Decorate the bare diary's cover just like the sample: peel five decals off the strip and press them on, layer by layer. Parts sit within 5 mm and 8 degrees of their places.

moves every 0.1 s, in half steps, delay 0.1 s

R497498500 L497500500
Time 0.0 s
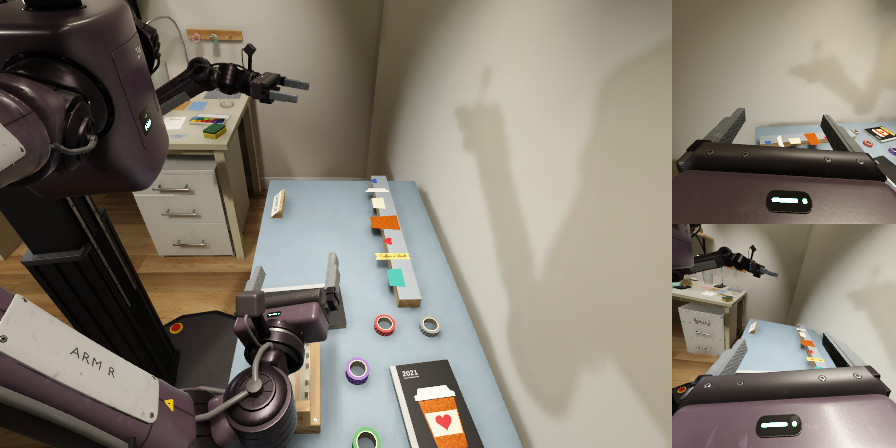C540 R486596342507507600595468496110e436527278 L478580491598507480480496402110e348605478

R497494500 L497496500
R499486502e500488500 L497486500e502488501
R497474503e500476500 L497474503e502474501
R496462502e500464500 L497464503e502464501
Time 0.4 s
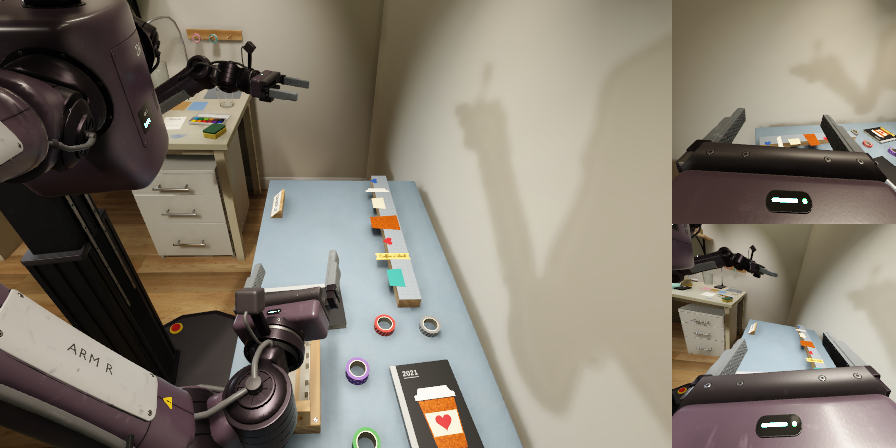C540 R487593342507507600595468496110e436524278 L478577491598507480480496402110e348602478

R497454500e500456500 L496454502e502460504
R499448502e500452503 L497448500e502458507
R497452503e500456500 L499452502e502458504
R496454502e500458500 L497456503e502458501
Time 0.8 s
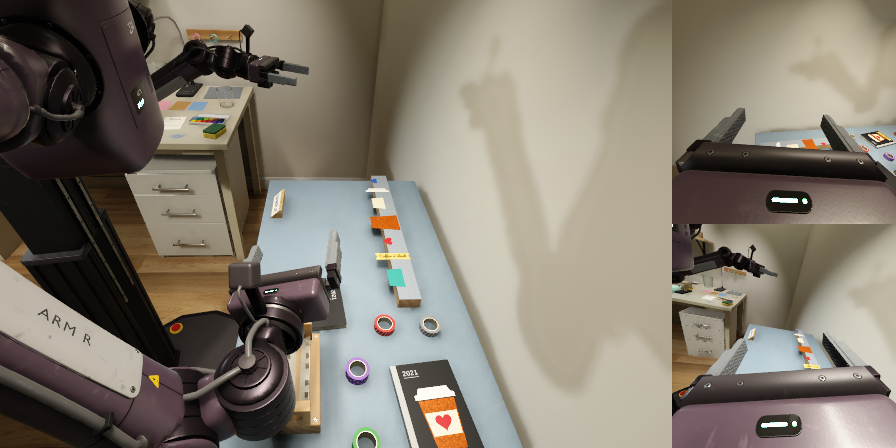C540 R487583342507507600595469496110e436514279 L478567491598507480480496402110e348593479

R497456500e500460500 L496458502e502458501
R497456500e500460500 L497458500e502460501
R497460500e498462499 L497460500e501460498
R497458503e500460500 L497458503e502460501
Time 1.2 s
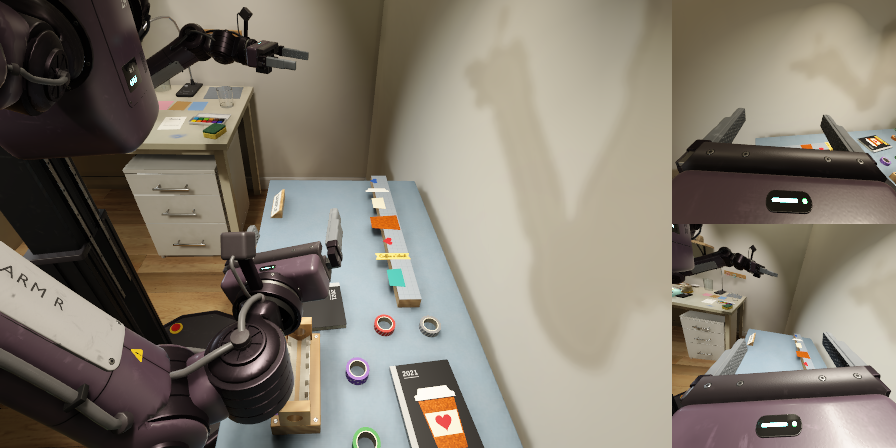C540 R487573342507507600595468496110e436505279 L478558491598507480480496402110e348584478

R497460503e500462500 L497460503e500460500
R497458500e500460500 L496460502e500460500
R497458500e498462499 L497460500e500460500
R497456500e500460500 L497458500e502460501
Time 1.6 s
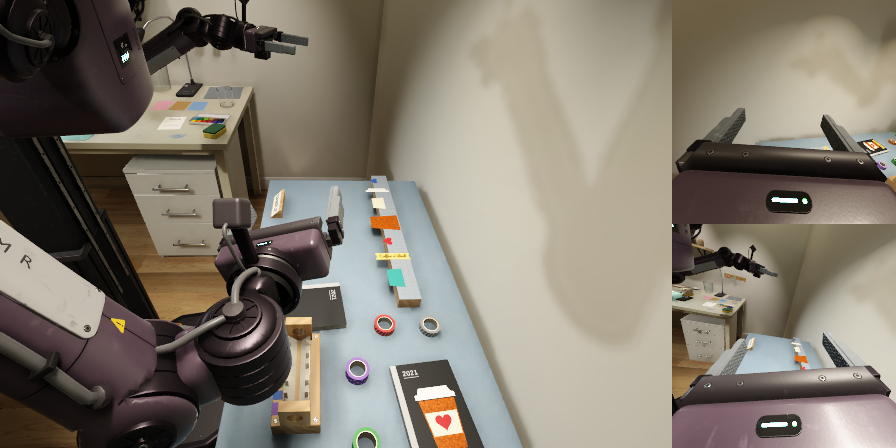C540 R487564342507507600595468496110e436496279 L478549491598507480480496402110e348575478

R496458502e500460500 L497458503e502460501
R497458503e500460500 L497458503e502460501
R497464503e500466497 L496464502e500460497
R497474500e498474496 L497476500e498462493
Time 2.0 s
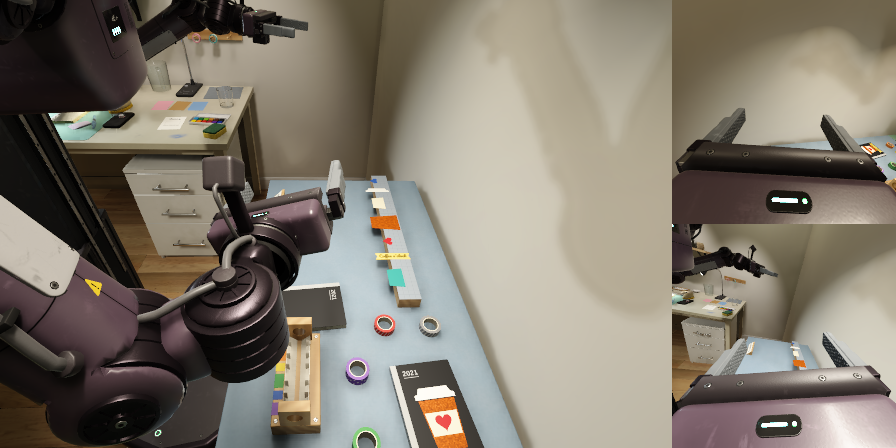C540 R487556342507507600595469496110e436487279 L478540491598507480480496402110e348566478

R497486500 L497488500e498478496
R497496500
hold
hold
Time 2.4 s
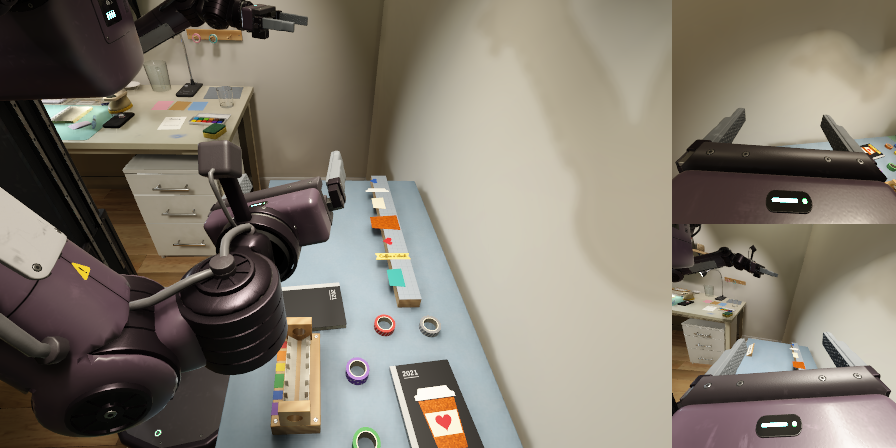C540 R487554342507507600595468496110e436486278 L478539491598507480480496402110e347563477

hold
hold
B500497494
B499490481
B498481464
